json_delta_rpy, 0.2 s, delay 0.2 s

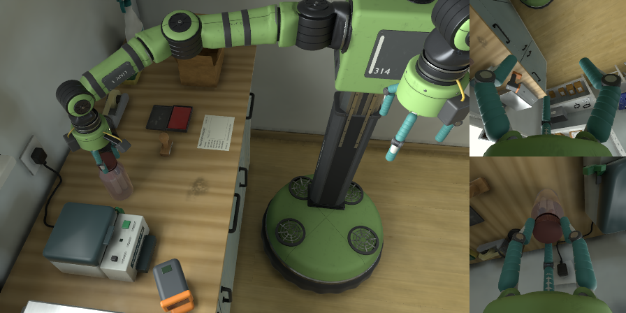R 313 -718 162, 0 -1 -100, 97 24 0, 48. L 408 -59 464, 0 0 -100, 0 100 0, 102. Camera 849 -281 965, -59 -10 -80, -13 99 -2

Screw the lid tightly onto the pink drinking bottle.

{"right": {"position": {"x": 0.8, "y": -0.4, "z": -0.3}, "rotation": {"roll": 0.1, "pitch": -0.2, "yaw": -23.6}, "grip": 0.35}}
